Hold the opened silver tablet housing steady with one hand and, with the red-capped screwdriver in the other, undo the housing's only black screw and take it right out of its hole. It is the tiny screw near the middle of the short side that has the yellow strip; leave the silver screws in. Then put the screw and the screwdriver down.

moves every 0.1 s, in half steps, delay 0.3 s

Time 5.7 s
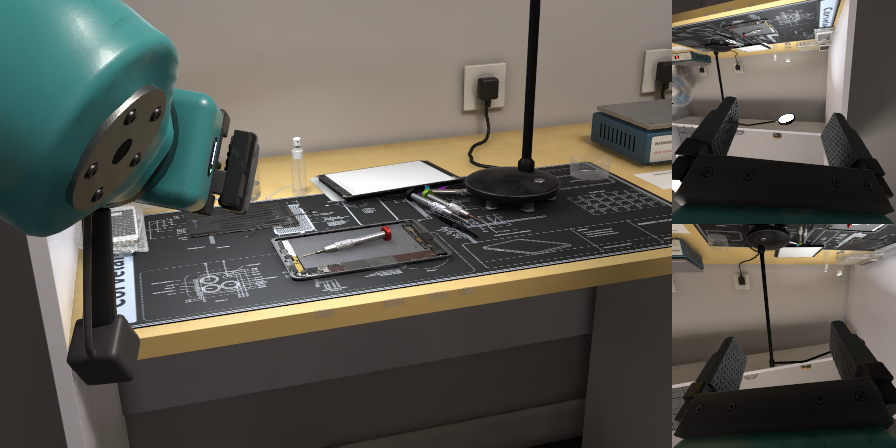C521 R594533444454539580416511447094 L474533364499543590402480508094

hold
R491502503500496498500
R478504508501490494497
R467506513502486490500
R461506516504484489497
R448510519505476485500
R429516526508466477496
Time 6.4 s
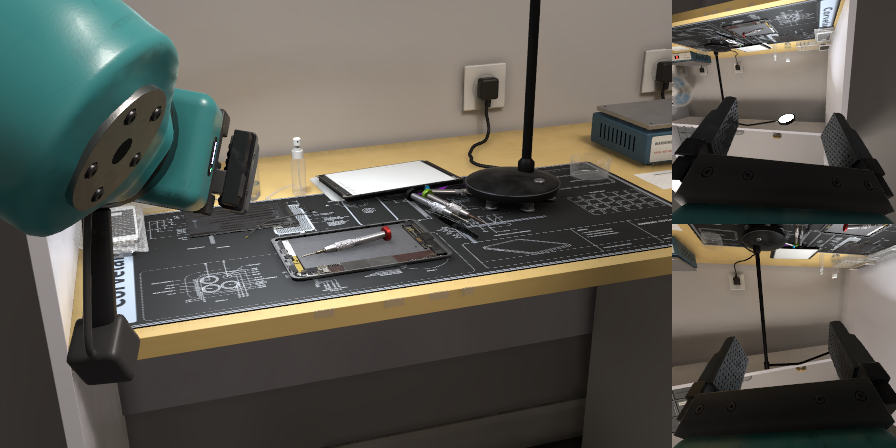C521 R591533445452540578419514443091 L474533364499543590402480508094

R413520532511460471500
R407524533514454468495
R412524530514452466500
R416526528516452466496
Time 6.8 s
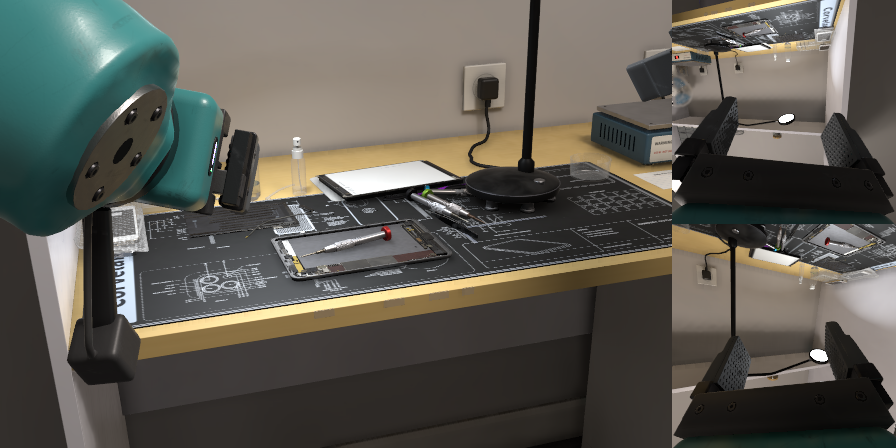C521 R578536450443544569435528429084 L474533364499543590402480508094

R420526527518454469500
R427528526520454467496
R435530525520456467500
R439532524520456467496
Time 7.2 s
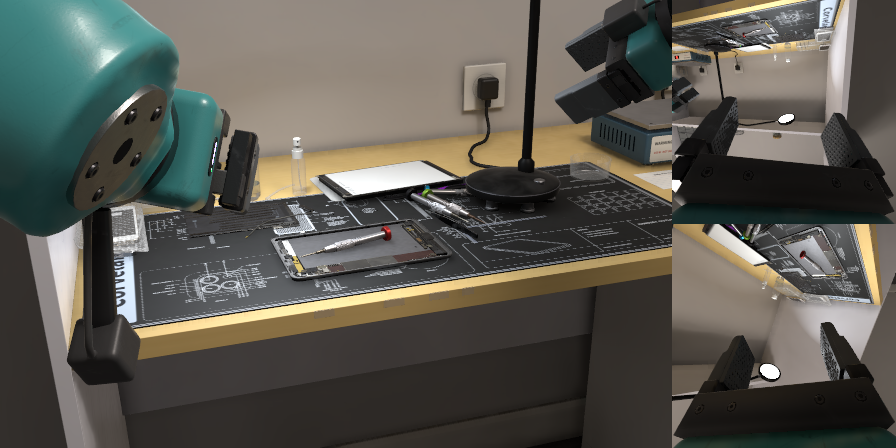C521 R559541457433553553473548417075 L474533364499543590402480508094

R443532525520456465500
R449532526520456465496
R455532527520456467500
R459534527522456465496
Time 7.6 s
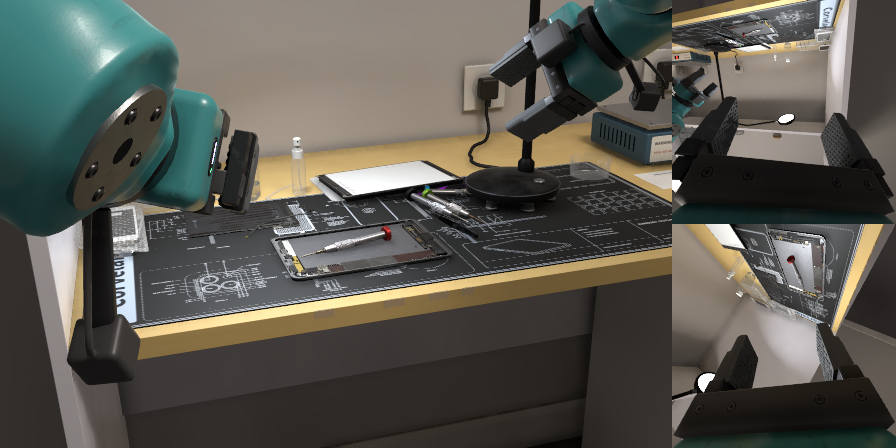C521 R545548462433563538515562423067 L474533364499543590402480508094

R465532526522458465500
R469532529522458465496
R475530530522458465500
R478532533521458463496
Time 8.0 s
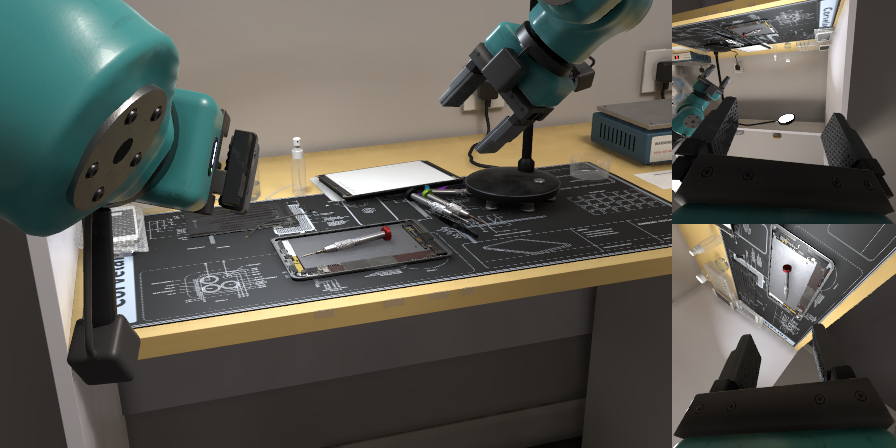C521 R535555468441575528554564445059 L474533364499543590402480508094

R482530535521460461500
R484528534521462461496
R488526534521462459500
R494524537519462459496
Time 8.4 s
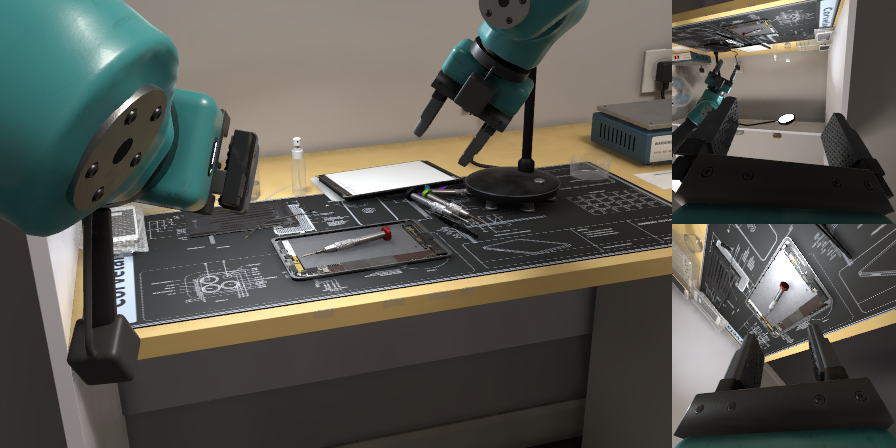C521 R530562475455586524583551476051 L474533364499543590402480508094

R495524540519462459500
R497524540517464458500
R493542539514472464500
R486568536510486479500
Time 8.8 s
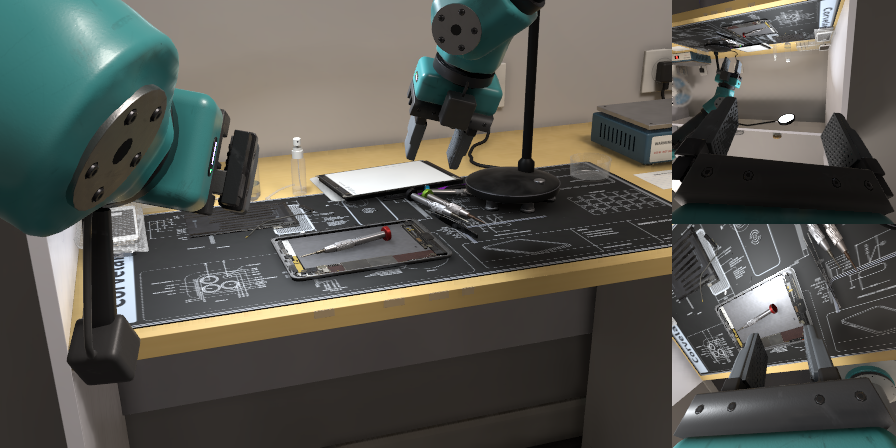C521 R528567483475593527597523509043 L474533364499543590402480508094

R485576530506494491500
R486556522
R490534512500500500500
hold
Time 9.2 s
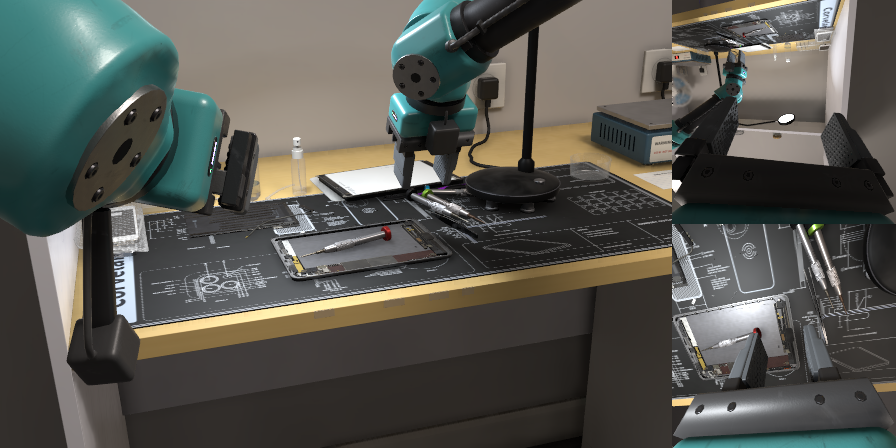C521 R526579491490594532596501527043 L474533364499543590402480508094

hold
hold
R500504500
R500520498
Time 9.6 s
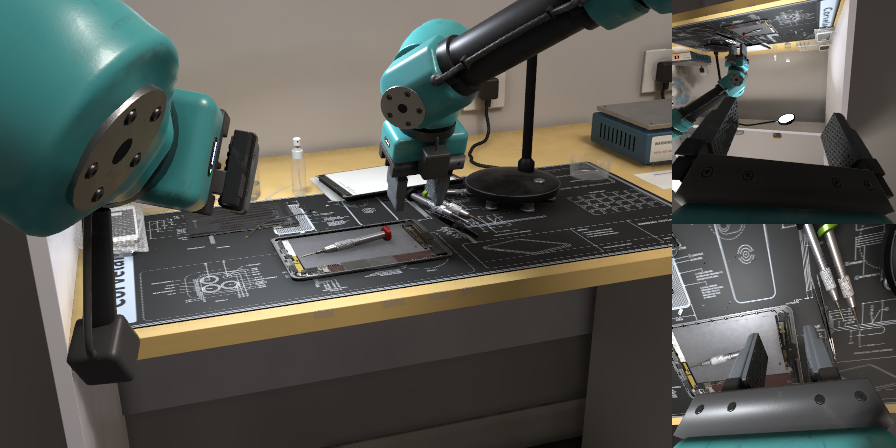C521 R524584493491594533596500527043 L474533364499543590402480508094

R503536496
R503540496
R502536498
R500524500
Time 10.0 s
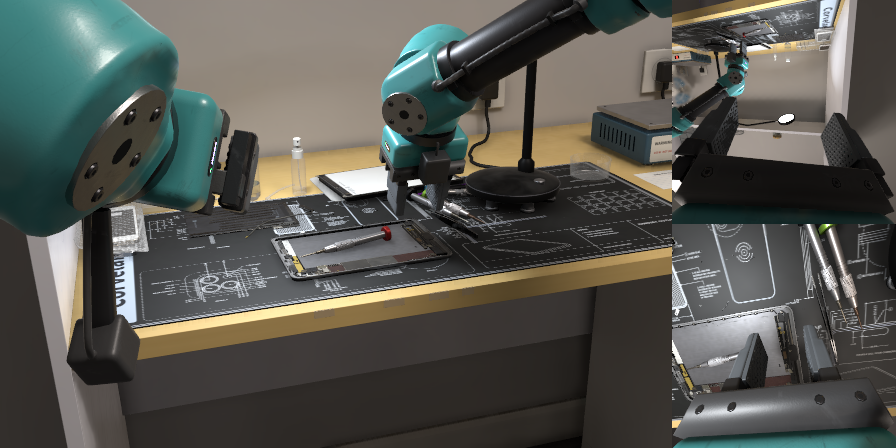C521 R524587493491594533596500527043 L474533364499543590402480508094

R500508500
hold
hold
hold
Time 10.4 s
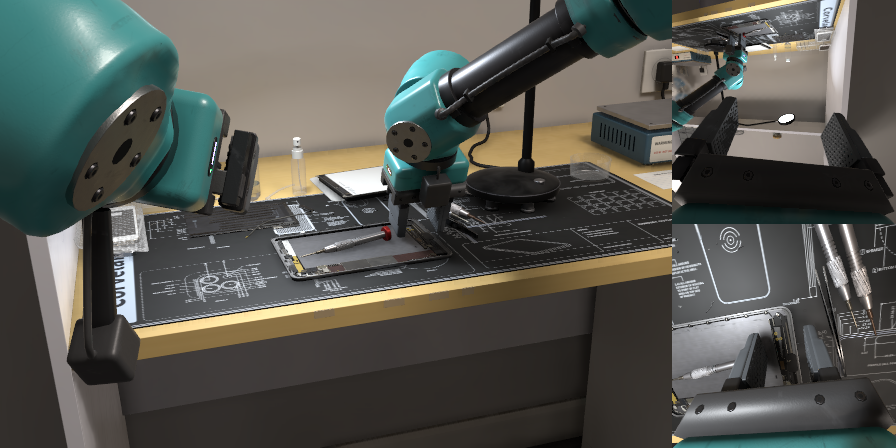C521 R524593493491594533596500527043 L474533364499543590402480508094

R500502500
R500506500
R500508500
R500506500
R500500500
hold
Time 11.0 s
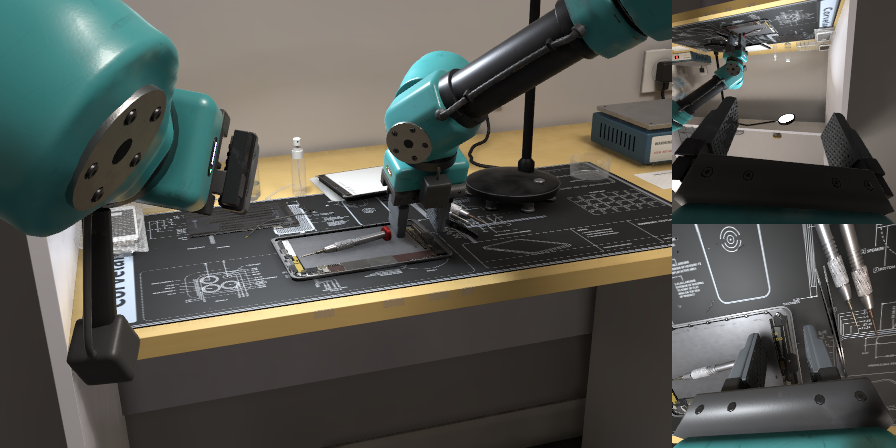C521 R524594492491594533596500527043 L474533364499543590402480508094

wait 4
R500500500500500500497
hold
R500500500500500500497
hold
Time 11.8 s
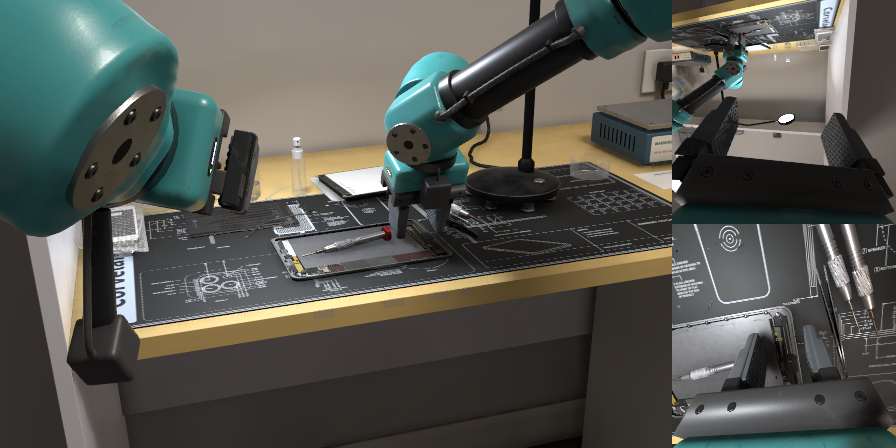C521 R524594492491594533596500527043 L474533364499543590402480508094

R500500500500500500497
hold
R500500500500500500497
hold
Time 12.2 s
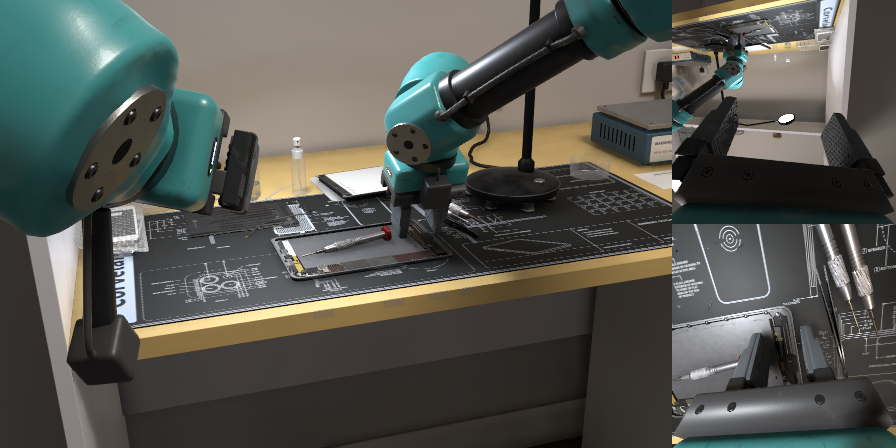C521 R524594492491594533596500527034 L474533364499543590402480508094

R500500500500500500497
hold
R500500500500500500497
hold
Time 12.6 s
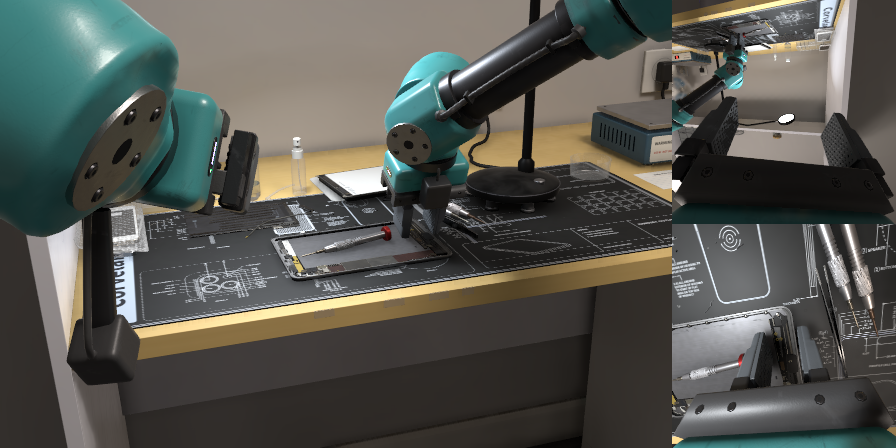C521 R524594492491594533596500527028 L474533364499543590402480508094

R500500500500500500497
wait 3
R509500485
R518500469
R521498461
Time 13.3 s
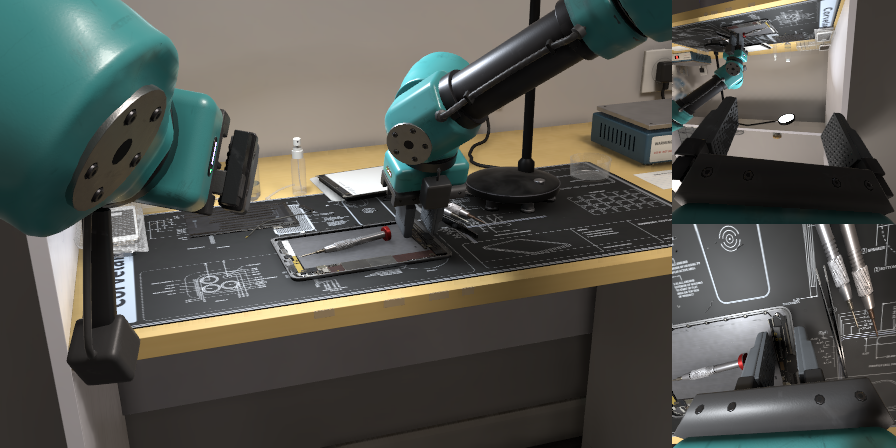C521 R524594492491594533596500527025 L474533364499543590402480508094

R521498459
R523498459
R523500461
R521500463
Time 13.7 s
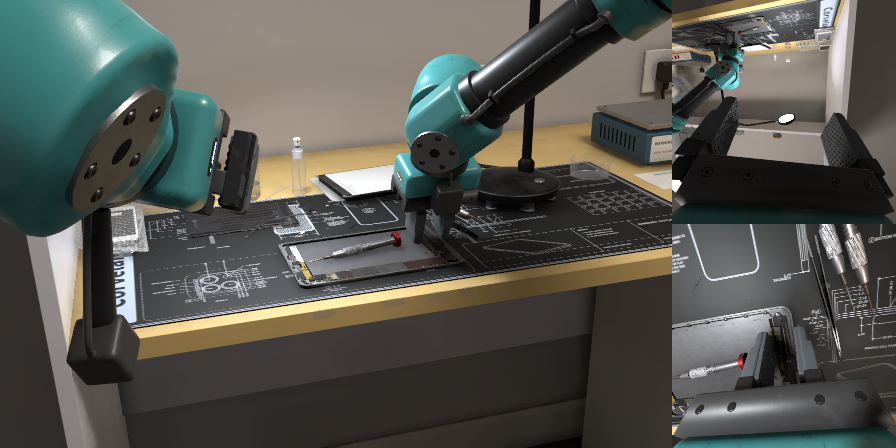C521 R527594487491594533596500527025 L474533364499543590402480508094

R515500470
R509500483
hold
hold
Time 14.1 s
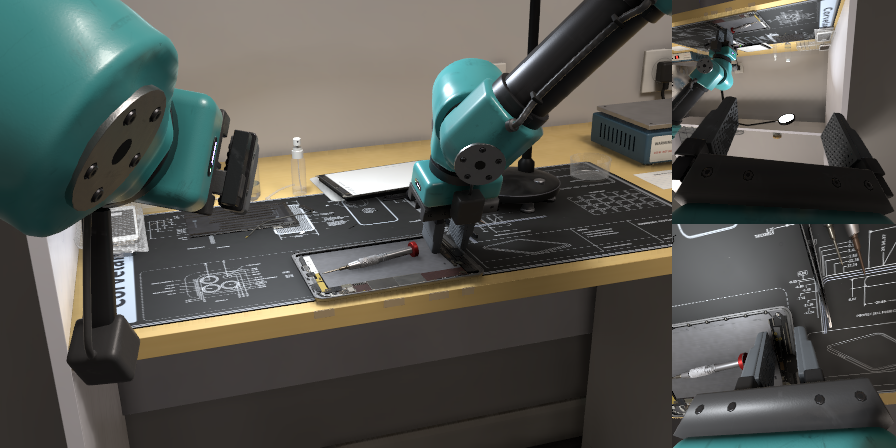C521 R532594478491594533596500527025 L474533364499543590402480508094

R500500500500500500513
hold
hold
hold
R500496500
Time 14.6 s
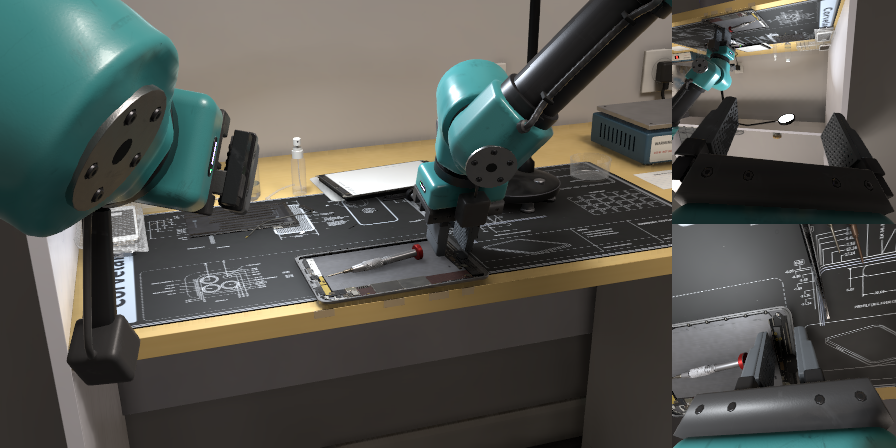C521 R533594477491594533596500527027 L474533364499543590402480508094

R500474500
R498452500498502500500
R487454494496516501500
R476470488491534503500
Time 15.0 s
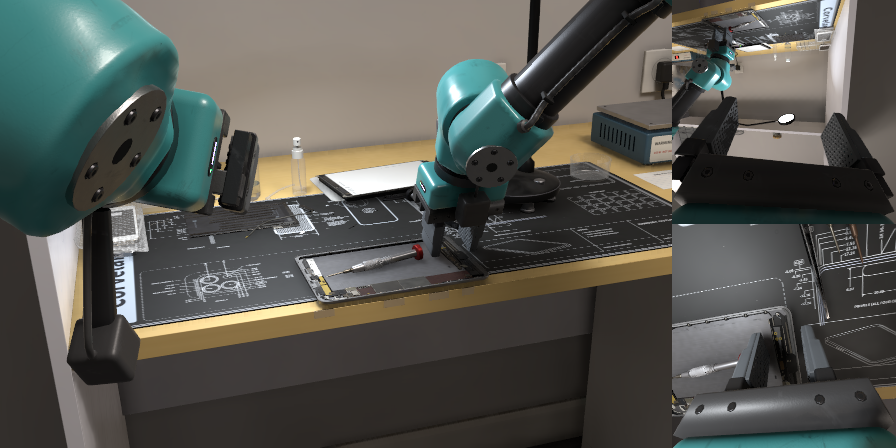C521 R533594477491594533596500527038 L474533364499543590402480508094

R465490480487548504500
R457500476485558506496
R452504472485562507500
R452504472485564507495
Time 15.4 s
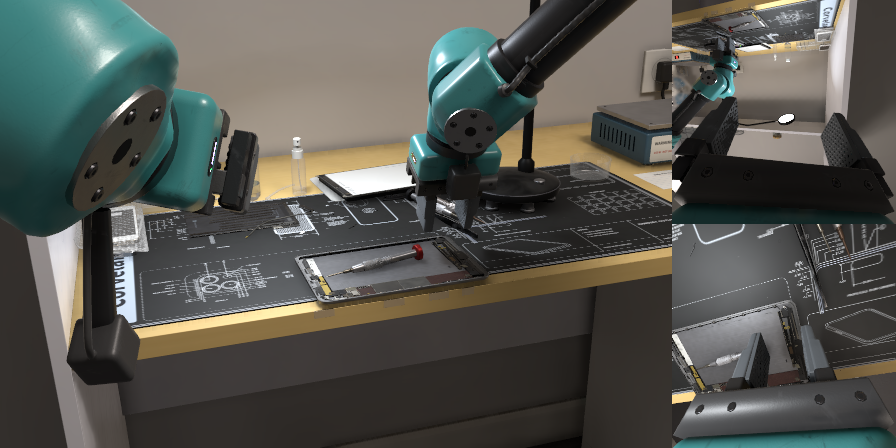C521 R530585475494595531599502515038 L474533364499543590402480508094

R454504474483564505500
R452504473483566505500
R452504472485562507500
R454504474485558507496
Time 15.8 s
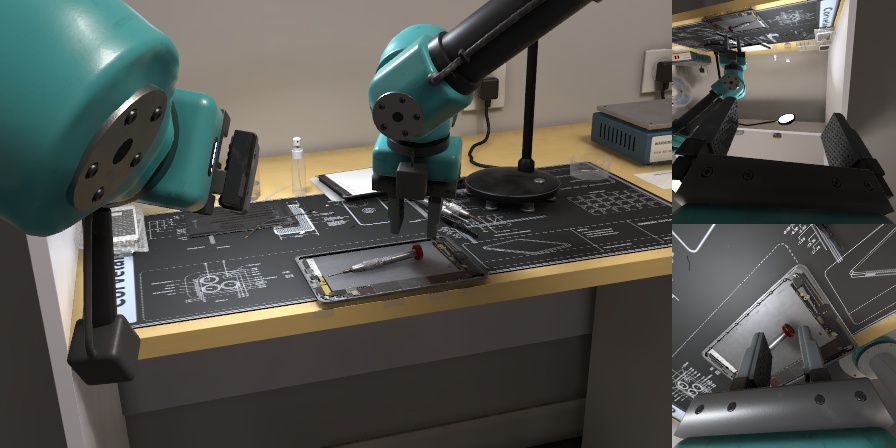C521 R521585470500598521595506470032 L475533364499543590402480508094

R463502479487550506500
R469502482489540504500
R480502488493526503500
R487502494496516501500
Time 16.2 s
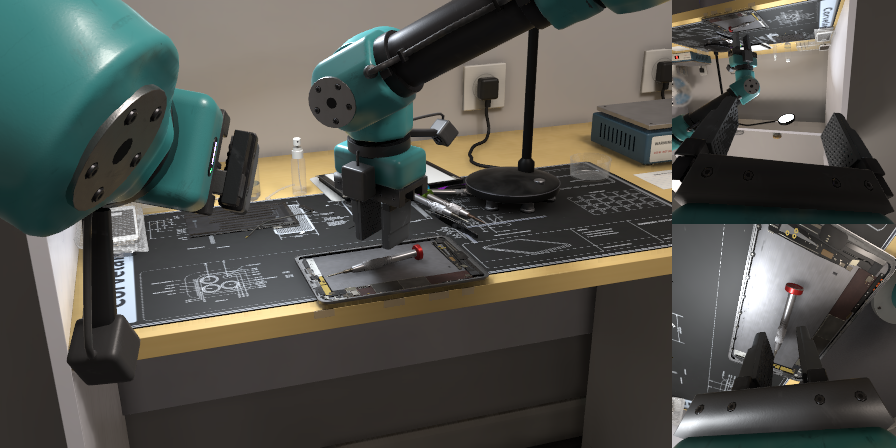C521 R511586464502600507571504429028 L475533364499543590402480508094

R490500496498512502500
R494502497498510502500
R496500497
hold
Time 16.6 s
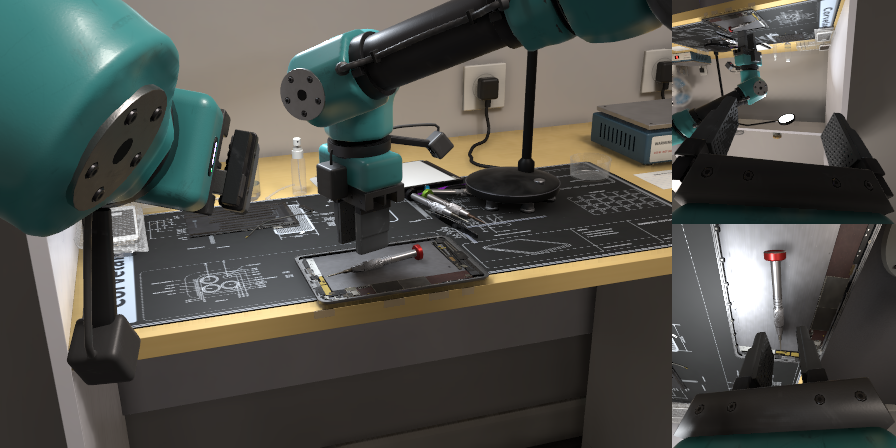C521 R505586461500600501553501415028 L474533364499543590402480508094

R500500500
hold
hold
hold
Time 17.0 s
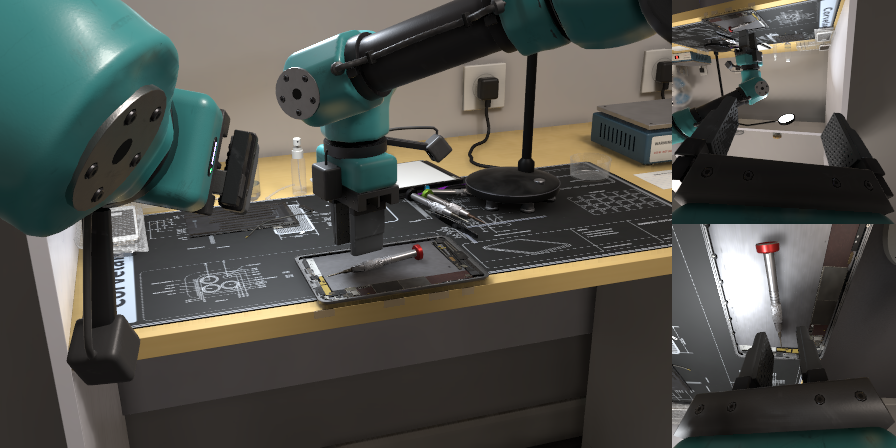C521 R504586460500600500549500413028 L474533364499543590402480508094

R497514504500508500500
R495526507500516500500
R497532506500516500500
R497528504500510500500
R498528502
R500522502
